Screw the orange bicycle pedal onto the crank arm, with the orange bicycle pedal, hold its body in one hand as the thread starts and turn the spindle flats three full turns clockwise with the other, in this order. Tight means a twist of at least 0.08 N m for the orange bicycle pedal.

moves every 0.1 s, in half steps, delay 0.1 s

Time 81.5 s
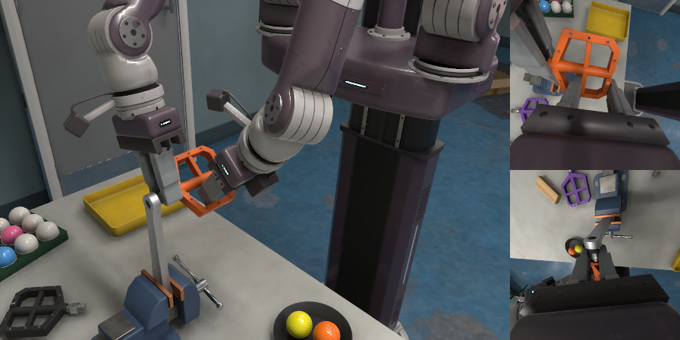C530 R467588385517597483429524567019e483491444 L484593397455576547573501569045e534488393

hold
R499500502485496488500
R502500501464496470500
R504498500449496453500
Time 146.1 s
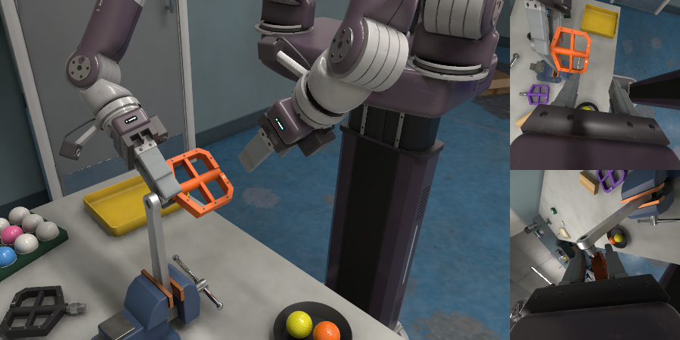C530 R469589385550570449472569567037e469498451 L501575393456577546573500569055e550472395

R492496504558498558500
R493498502539498540500
R496498500516500519463
hold
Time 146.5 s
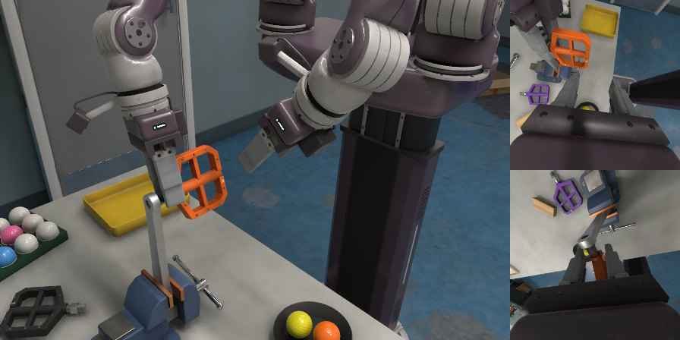C530 R468588385517597483452523585037e483491444 L501575392456577546573500569055e549472395

hold
hold
hold
R504498500488506487500
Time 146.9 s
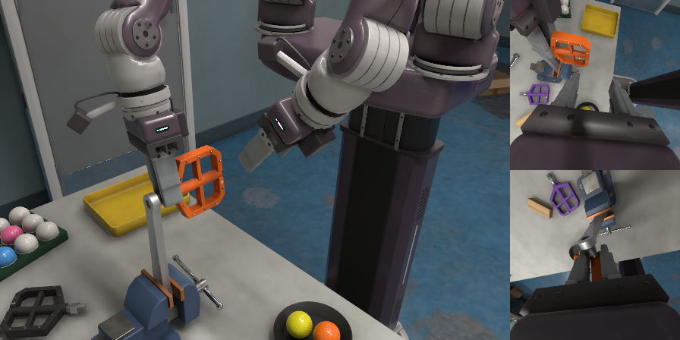C530 R468588385515598485450520584023e484491443 L501575393456577546573500569055e550472395

R504496500471508470500
R507496498458510457500
R507494498456512452500
R507494498450512445500
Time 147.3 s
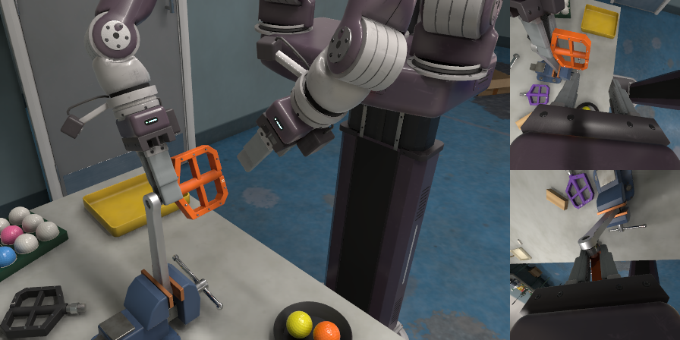C530 R468588385533588466454546576022e477492448 L500575393456577546573500569055e549472395

R505492498445510437500
R505490498442510432500
R503490499442508432500
R502490501445508435500
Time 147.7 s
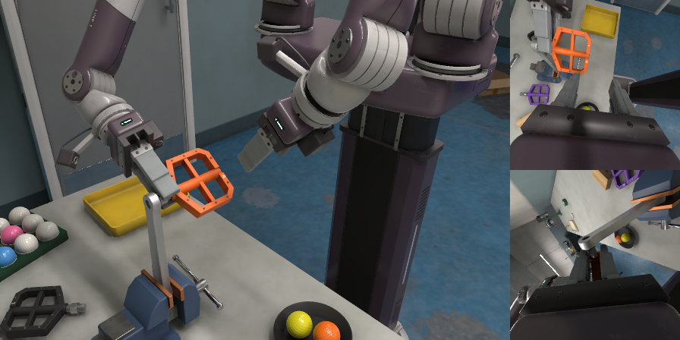C530 R469588384563544436484588545022e462510453 L501575393456577546573500569055e550472395

R500490500452506440500
R499492502460504447500
R499494504467504451500
R499494504479504464500
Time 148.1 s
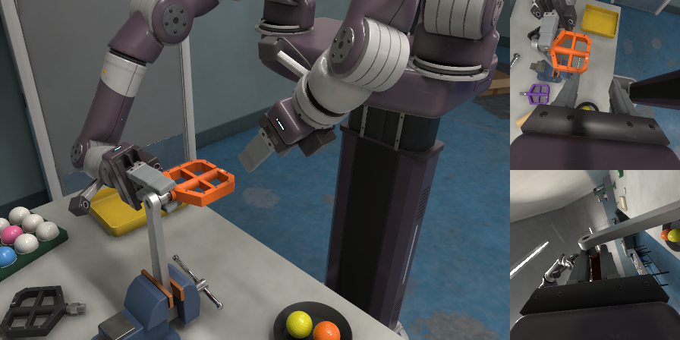C530 R469587384570486430524597504022e459541454 L501575393456577546573500569055e550472395

hold
hold
R498498506507500492515
hold
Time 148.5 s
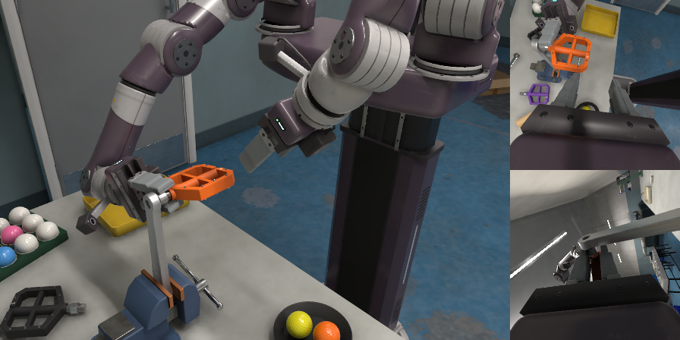C530 R469586384567470432535593492022e461552455 L501575392456577546573500569055e550472395

hold
hold
hold
R503498497517500513500
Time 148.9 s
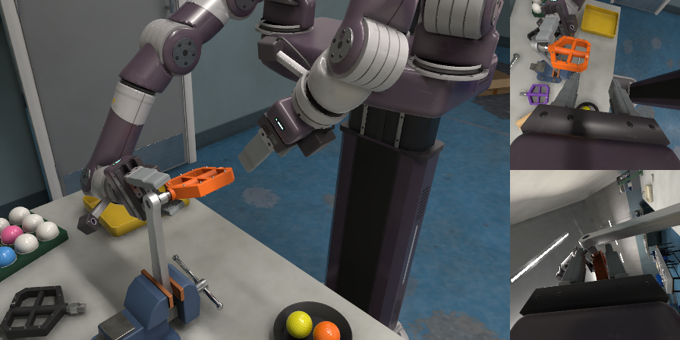C530 R468586385566469432538592495037e461552455 L501575393456577546573500569055e550472395

R503500497537500533500
R504502500554500550500
R503502503565498560500
R505504504574496570500
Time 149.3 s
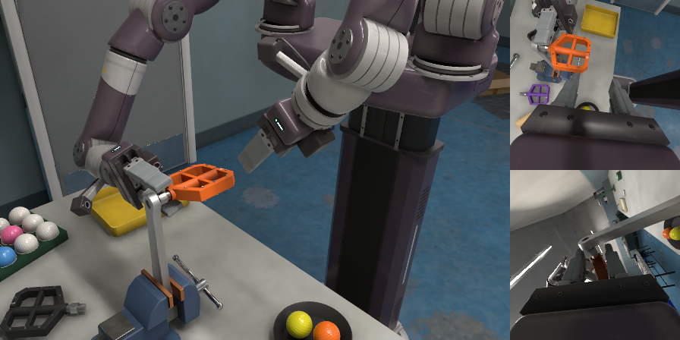C530 R468587384568500427518597517037e458532454 L501575392456577546573500569055e550472395

R504506506582494577500
R502504507583496576500
R497502508577496573500
R496500505567496566500
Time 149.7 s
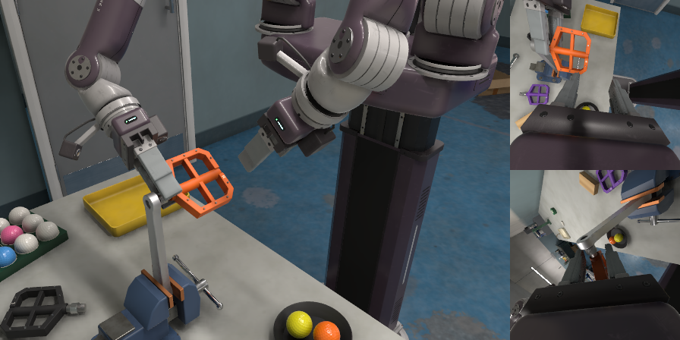C530 R469588385550570449472569567037e469498451 L501575393456577546573500569055e550472395

R493498502556498557500
R493498502539500540500
R496496500516500519463
hold
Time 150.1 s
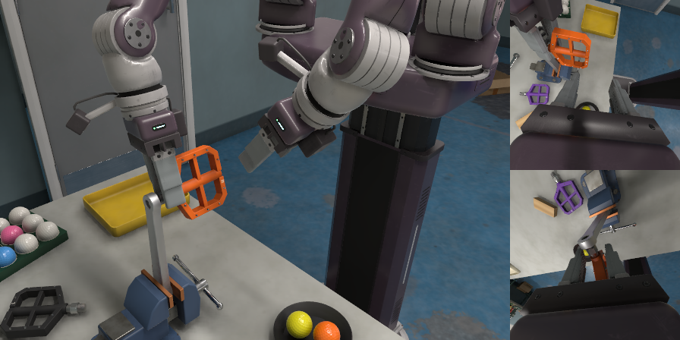C530 R468588385517597483453523585037e483491444 L501575392456577546573500569055e549472395

hold
hold
hold
R504498501488506487500
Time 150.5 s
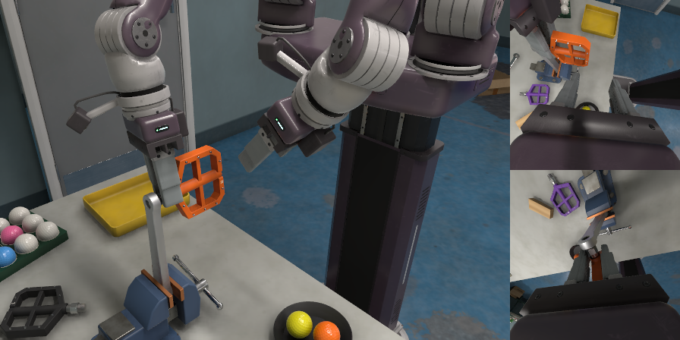C530 R468588385515598485450521584025e484491443 L501575393456577546573500569055e550472395

R504498500473508471500
R506498500460510458500
R506496500456512452500
R506496500451512443500
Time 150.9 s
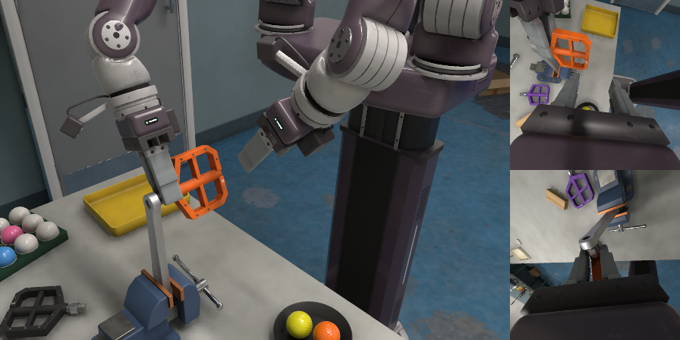C530 R468588385533588466454546576023e477492448 L500575393456577546573500569055e549472395

R504494500446512437500
R504492500444510432500
R503492499442508432500
R502492501445508435500
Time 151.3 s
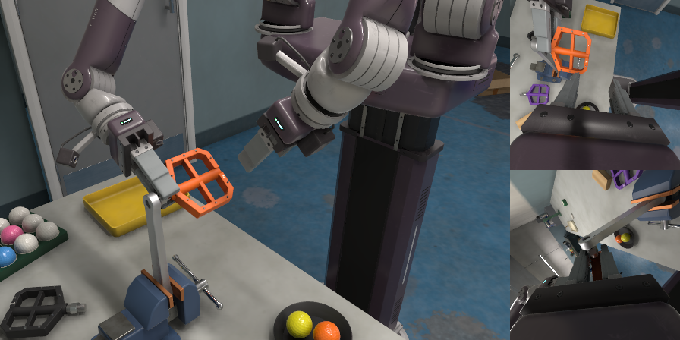C530 R469588384563544436484588545024e462510453 L501575393456577546573500569055e550472395

R500492500452506440500
R499494502458504446500
R499494502467504451500
R500496504481502465500
